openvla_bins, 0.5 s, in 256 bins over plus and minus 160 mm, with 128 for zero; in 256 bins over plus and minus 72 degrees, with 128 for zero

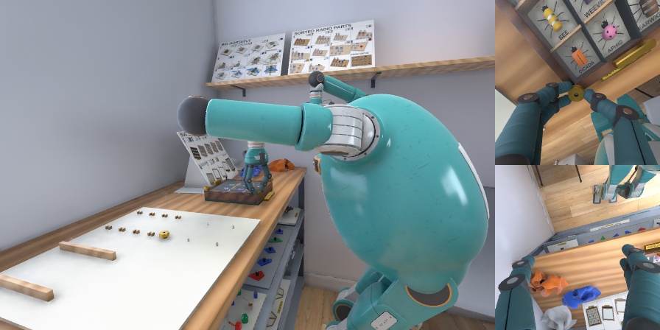R 324 -165 1173, 3 98 17, -52 16 -84, 126, tips 0 -75 146, 12 74 147, -12 74 147. L 36 84 880, 3 98 18, 86 -12 50, 16, tips 0 17 145, 12 -16 146, -12 -16 146. Base. Camera 299, -3 -98 -17

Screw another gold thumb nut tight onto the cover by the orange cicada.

128 128 128 128 128 128 255 128 128 128 128 128 128 128 128 128 128 128 126 132 228 146 3 128 128 128 128 128 128 128 128 128 128 128 128
